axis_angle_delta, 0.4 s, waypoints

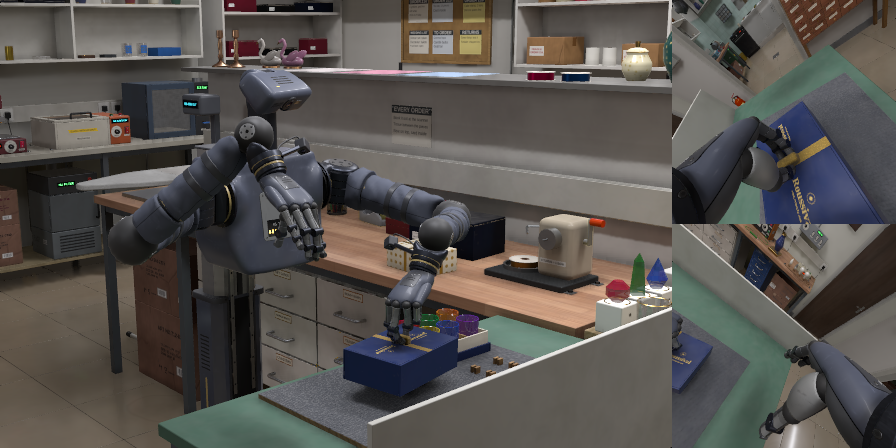R 549 -308 356, 0 0 -100, 100 0 0, 96, tips 15 -12 123, 21 106 124, 4 106 125, -13 107 122, -28 104 102. L 564 -53 127, 0 0 -100, -17 99 0, 10, tips 15 -32 124, 25 -57 125, 7 -58 125, -10 -40 58, -21 -40 53. Base. Camera 1796 -1343 737, -73 66 -21, 67 74 -1

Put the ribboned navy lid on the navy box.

right position: -0.1 0.0 0.0
left position: -2.4 5.5 6.4; rotation: 0.07 0.00 -1.00 3.2; gripper: 0.0; thumb: 0.2 -1.7 -0.6; index: -0.2 1.0 -0.4; middle: -0.1 0.7 -0.4; ring: 0.0 -0.1 -0.1; little: 0.0 -0.1 -0.1
base: 0.0 0.0 0.0
